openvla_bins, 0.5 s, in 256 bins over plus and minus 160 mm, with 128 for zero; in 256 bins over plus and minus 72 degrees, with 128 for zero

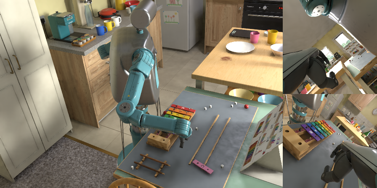R 223 254 1442, 4 82 57, 44 -53 73, 20, tips 17 22 106, 17 71 107, 6 44 74. L 103 -278 2097, 67 74 -7, -44 47 77, 19, tips 16 -23 106, 17 -71 108, 7 -44 74. Base. Camera 1098, -9 -83 -54

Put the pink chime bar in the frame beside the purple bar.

177 174 73 128 158 141 54 128 128 128 128 128 128 128 128 128 128 128 128 128 128 128 52 128 128 128 128 128 128 128 128 128 128 128 128
